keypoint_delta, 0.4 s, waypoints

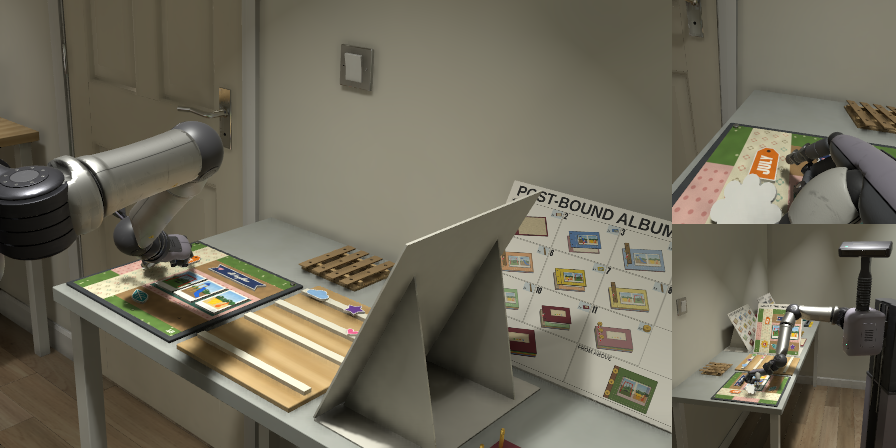R -310 674 1562, -29 74 61, 86 -7 51, 56, tips 18 -7 103, 12 87 104, 6 36 62, -8 34 55. Base. Camera 1509, 1 35 94, 100 -3 0

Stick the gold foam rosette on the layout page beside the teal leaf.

R500500500504500502496500498t498501500i500501499m500500500r500500499 B500500500
